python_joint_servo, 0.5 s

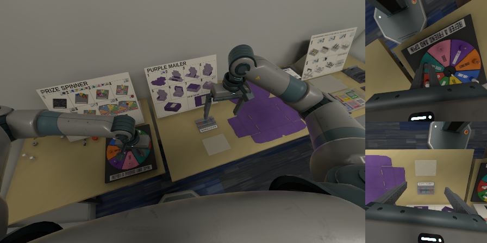R joints 53 46 -49 130 -103 115 -107, 463 -243 1019, 0 0 -100, 0 100 0, 128. L joints 71 37 -107 128 59 -78 85, 405 148 851, 1 0 -100, 21 98 0, 14. Torso joints 805. Base. Camera 126 -12 1517, 55 -9 -83, -17 -99 0
right.servo_j([0.922, 0.796, -0.862, 2.273, -1.795, 2.001, -1.874])
right.gripper.move(0.128)
left.servo_j([1.242, 0.653, -1.866, 2.240, 1.037, -1.370, 1.478])
left.gripper.move(0.014)
torso.move(0.805)
base.move(0.000, 0.000, 0.000)

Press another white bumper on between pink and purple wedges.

right.servo_j([0.921, 0.796, -0.863, 2.272, -1.796, 2.001, -1.875])
left.servo_j([1.256, 0.660, -1.858, 2.254, 1.055, -1.377, 1.477])
left.gripper.move(0.029)
